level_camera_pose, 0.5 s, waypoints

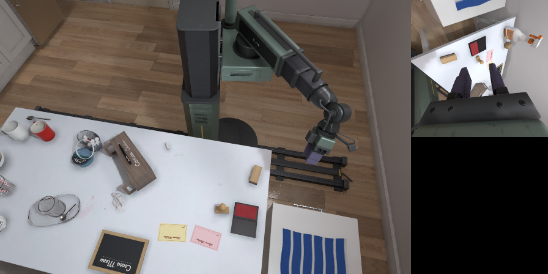R 360 838 403, -31 82 -47, -12 -53 -84, 38. Base. Camera 1426, -2 86 51, 100 3 0
R590709351469582453488447416038 B500500500

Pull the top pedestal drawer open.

R632698353483557420489418444038
